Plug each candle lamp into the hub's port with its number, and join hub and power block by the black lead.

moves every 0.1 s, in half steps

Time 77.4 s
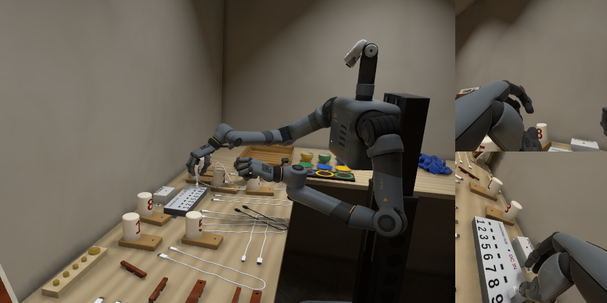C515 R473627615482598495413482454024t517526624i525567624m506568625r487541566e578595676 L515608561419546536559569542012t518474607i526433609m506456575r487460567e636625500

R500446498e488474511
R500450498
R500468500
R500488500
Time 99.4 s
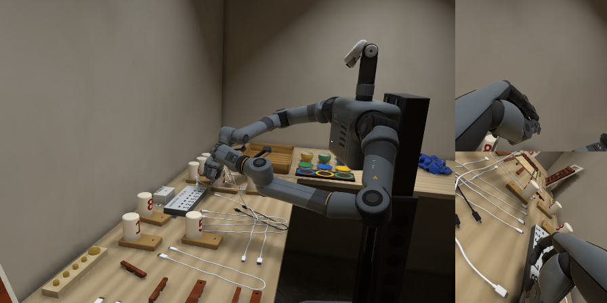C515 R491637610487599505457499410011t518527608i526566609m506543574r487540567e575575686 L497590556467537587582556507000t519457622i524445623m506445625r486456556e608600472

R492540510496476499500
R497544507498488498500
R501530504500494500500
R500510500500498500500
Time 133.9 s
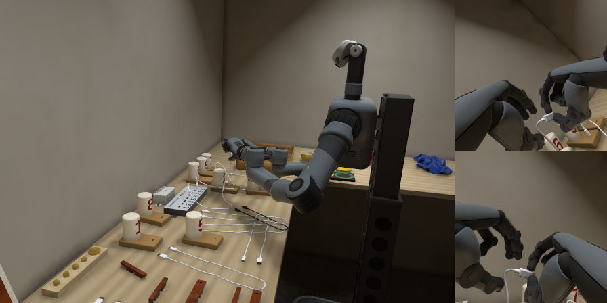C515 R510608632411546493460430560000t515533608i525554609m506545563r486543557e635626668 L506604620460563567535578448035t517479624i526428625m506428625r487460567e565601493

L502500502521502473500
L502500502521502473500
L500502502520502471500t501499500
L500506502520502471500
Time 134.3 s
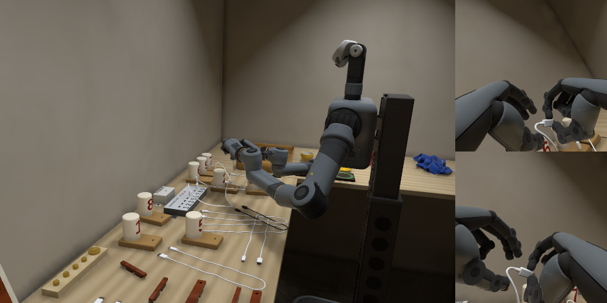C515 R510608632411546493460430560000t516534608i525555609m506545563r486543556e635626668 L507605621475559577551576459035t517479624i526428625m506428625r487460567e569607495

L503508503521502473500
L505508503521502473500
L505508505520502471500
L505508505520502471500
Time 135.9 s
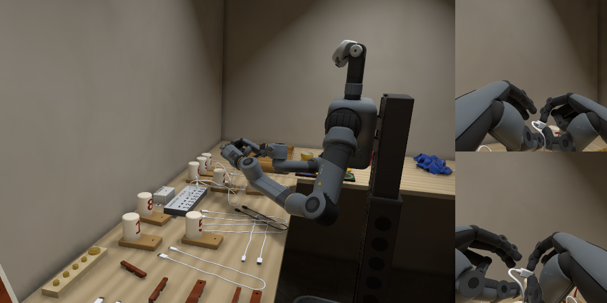C515 R510609632418556488449437559000t515533608i525554610m506545563r486543556e634626668 L509606621497540592577559477034t517479624i526428625m506428625r487460567e580616501

R497494505495484458500t503510496i499491495 L502490479t501500499
R495494505494484454500i499491494e451480529 L501488477t500499499
R495496503493482450500t503512495i499490494 L499488476502500498500
R495498503495480448500t503513493i499489493 L499484478503500495500
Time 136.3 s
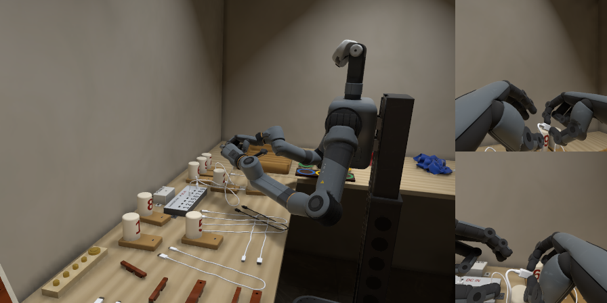C515 R510609632443578476424461553000t515533609i525554610m506545563r486543556e625622673 L509604616497539592577559477034t517478624i526428625m506428625r487460567e581613496

R496498501495480450500t504513493 L500482480503500495500
R494496501493480448500 L500482482
R494498501493480448500 L501482485502500498500
R494498501493480448500 L500482490503500495500
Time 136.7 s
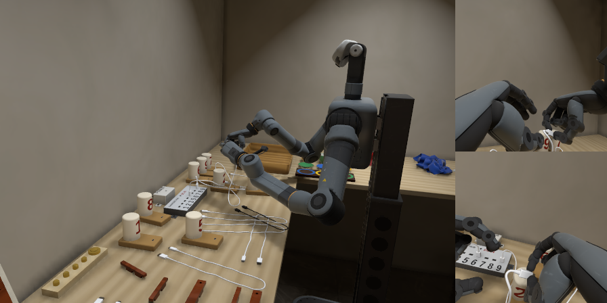C515 R510609632480592465409495540000t515533609i525554610m506545563r486543556e609615676 L510600612498538592579557478034t517478623i526428625m506428625r487460567e581610493

R494500501493480450500 L498482492
R492500500493480450500 L498482492502500498500
R494502499493482452500 L499486494
R496502499494482456500e442448507
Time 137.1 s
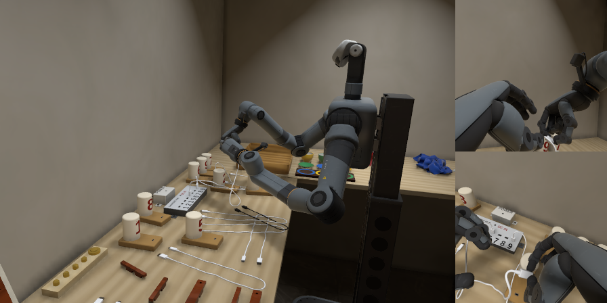C515 R510609632520590461408531525000t515533609i525554610m506545563r486543556e595607674 L509596610499537593580556479034t517478623i526428625m506428625r487460567e580608490

R496502499496484462500e454442523 L502498500
R497502503495488468500e462444521
R498500502497492478500
R500500500498498490500t503512494i499490494
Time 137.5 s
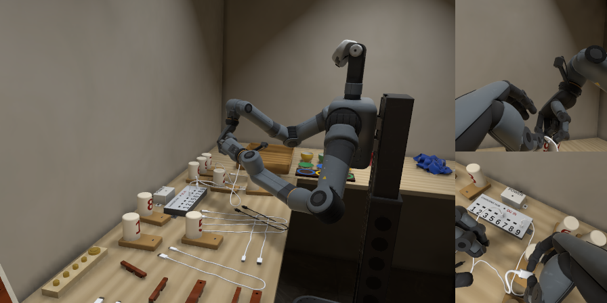C515 R511609632544581461417553515000t515533609i525554610m506545563r486543556e586596677 L509596610499537593580556479034t517478623i526428625m506428625r487460567e580608490

R502500498500500498500t503508496i499493496e497494505
Rt503507497i499494497
hold
hold
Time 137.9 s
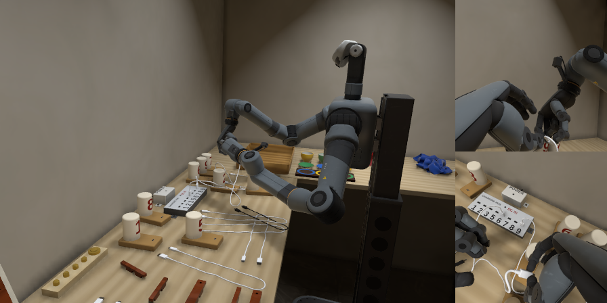C515 R511609631545580461417554515000t515533609i525554610m506545563r486543556e586596678 L509596610499537593580556479034t517478623i526428625m506428625r487460567e580608490

hold
L498500502499494488500t500498500i500502500m500502500
L497500507496486474500t501493499i500503500m500504499r500500499e476474485
L498500509494482464500t500499500i500502500m500502500r500500501
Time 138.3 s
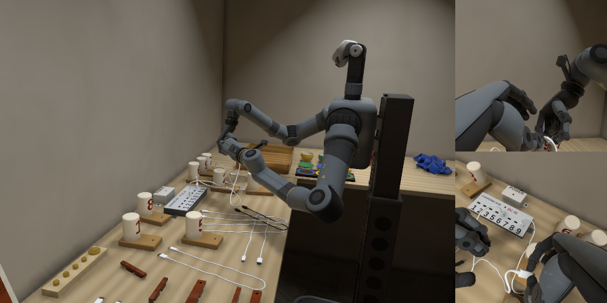C515 R511609631545580461417554515000t515533609i525554610m506545563r486543556e586596678 L509596611498538592586548482030t517476623i526430625m506430624r487460566e578606489

L500500508493480461500t500492498i500504499m500504498r500500499
L500502508492476457500t499502500i500499500m500499500r500500501
L498502509492474453500t500503501
L498502509491474451500m500498501e441458509
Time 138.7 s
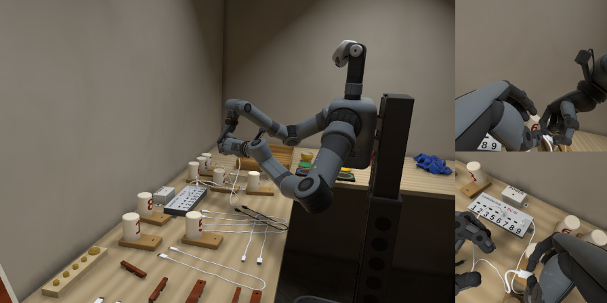C515 R511609631545580461417554515000t515533609i525554610m506545563r486543556e586596678 L508597613495543590598517497027t517474623i526430624m506431624r487460567e568597487

L498502509489474449500
L497502507489474449500
L499500506491474451500
L500500508489474451500
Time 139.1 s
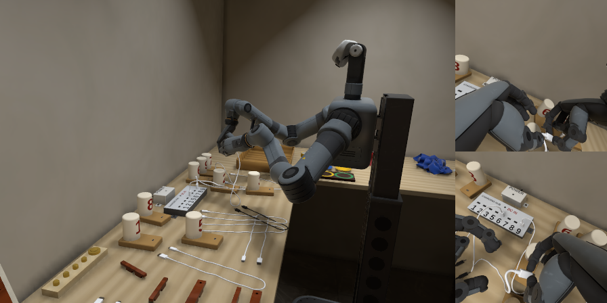C515 R511609631545580461417554515000t515533609i525554610m506545563r486543556e586596678 L508597614496550586597480516030t517477624i526429625m506430624r487460567e556592492

L498500509489474451500i500501500
L497502507489474449500
L497502507491474449500e456492553
L497502507491474451500
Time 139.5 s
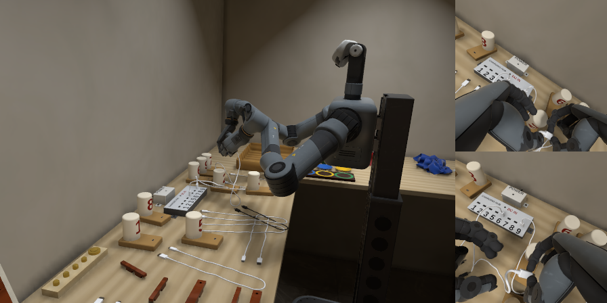C515 R511609631545580461417554515000t515533609i525554610m506545563r486543556e586596678 L508598616499556583581452534030t517477624i526430624m506430624r487460567e547591503

R500500500 L495502507491474451500
L496502509491474451500
L496502509492474453500
L498502509491478459500
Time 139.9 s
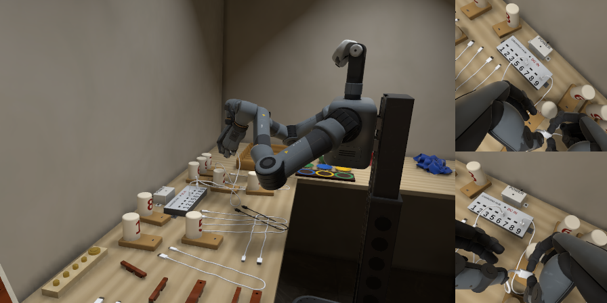C515 R511609631545580461417554515000t515533609i525554610m506545563r486543556e586596678 L507598618505561579545428552030t517477624i526430624m506430624r487460567e540591515

L500504508492482465500
L501508512496486472500
L501512514498490482500
L500508510498496492500
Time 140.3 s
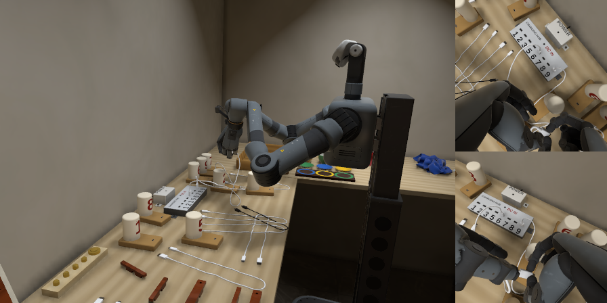C515 R511609631545580461417554515000t515533609i525554610m506545563r486543556e586596678 L508600620510562578523422559030t517477624i526430624m506430624r487460567e538591522

hold
hold
L500500500
L500502502t500498500i500502500m500502500
L501510514500502502500t500492499r500500499
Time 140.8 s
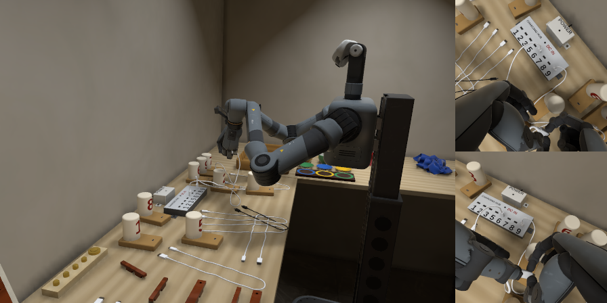C515 R511609631545580461417554515000t515533609i525554610m506545563r486543556e586596678 L508600621510562578522422559029t517477624i526431624m506430624r487460567e537591523

L502518528501502504500t500498500i500501500
L501520531501502504500
L502518526
L501510514500502502500
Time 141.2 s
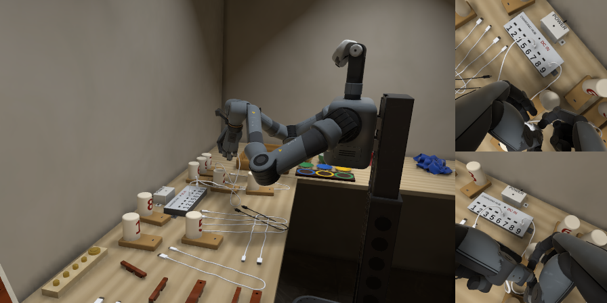C515 R511609632545580461417554515000t515533609i525554610m506545563r486543556e586596678 L508604627510562578525423559025t517474624i525432624m506432624r487460566e537592527

hold
hold
Lt499497500i500502500m500502500
Lt499495500i500504500m500504500
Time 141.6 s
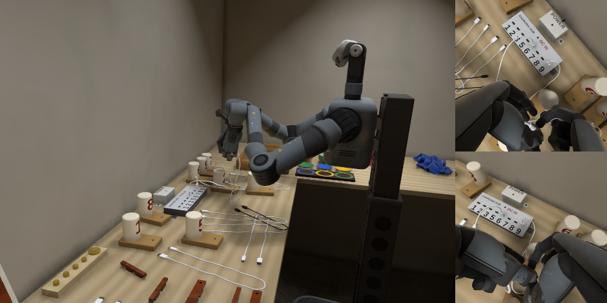C515 R511609631545580461417554515000t515533609i525554610m506545563r486543556e586596678 L508605627510562578526423558024t517473624i525433625m506433624r487460566e537592527

Li500504500m500504500
Lt500494499i500504500m500505500
Rt503509495 L502502500t500493499i500505500m500505500
Rt503510495i499493496 Lm500505500
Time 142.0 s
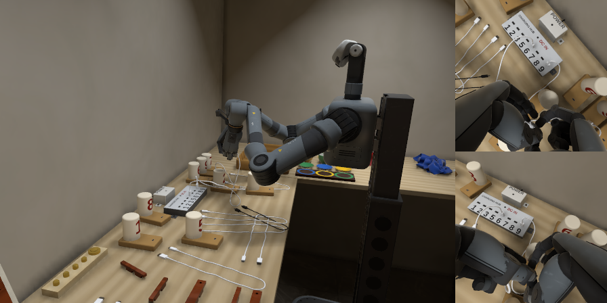C515 R511610631545580461417554515000t515533609i525554610m506545563r486543556e586596678 L508605627510562578526423558015t518470624i525439625m506439624r487460566e537592527

Rt503511494i499492495 Li500505500m500505500
Rt504512493i500491494 Lt499494499i500505500m500502500
Rt504513493i499490494 L500502500t499493499i500505500m500499500
Ri499489493 Li500505500
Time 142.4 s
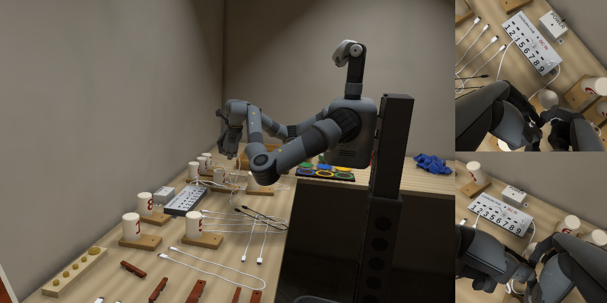C515 R511610631545580461417554515000t515533609i525554610m506545563r486543556e586596678 L508605627510562578526423558011t517469624i524444625m506440625r487460566e537592527

Lt499492499
Rt504514492 Lt499492499i500500499
Lt499492499
Lt499491499
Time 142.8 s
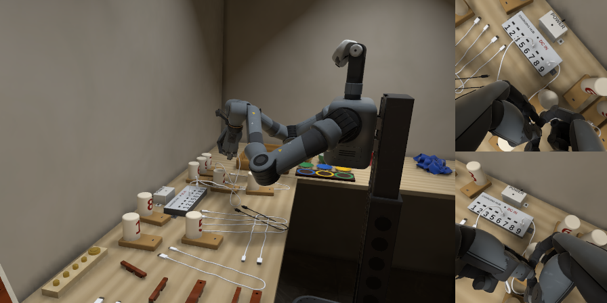C515 R511610631545580461417554515000t515533609i524553610m506545563r486543556e586596678 L508605627510562578526423558008t518466625i524444624m506439625r487460566e537592527

Lt499493498i500502500m500502499
Lt500490496i500504499m500504498r500500499
Lt499493499i500499500m500505500r500500501
Lt499491498i500503499m500503499r500500499
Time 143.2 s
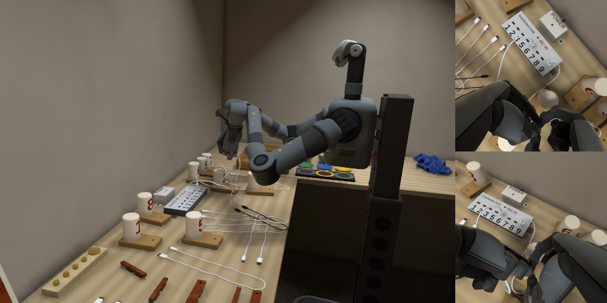C515 R511609631545580461417554515000t515533609i524554610m506545563r486543556e586596678 L508605627510562578526423558003t518462624i524444624m506441625r487460566e537592527

Lt499490497
Rt504511494i500492495 Lt500489496i500505499m500504497r500500497
Rt501504498i500497498 Lt500489496m500506497
Rt500499500i500501500 Lt500489496m500507497r500500497
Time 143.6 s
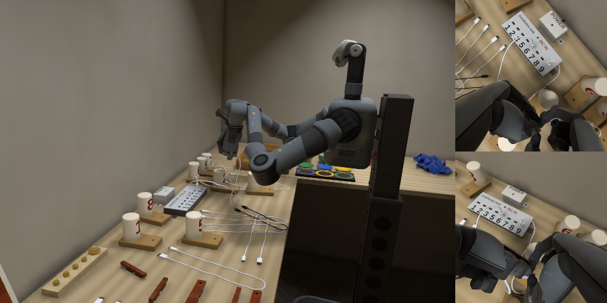C515 R511609631545580461417554515000t515533609i525554610m506545563r486543556e586596678 L508605627510562578526423558000t518460624i524446624m506440625r487460564e537592527

Rt500498500 Lt500488496i500505498r500499498
Rt500497500i500502499 Lm500508497r500499498
Rt500497500i500502499 Lt500488496i500506498
Rt501494500i501507499m500500502r500499502 Lt500487495m500509496r500500499
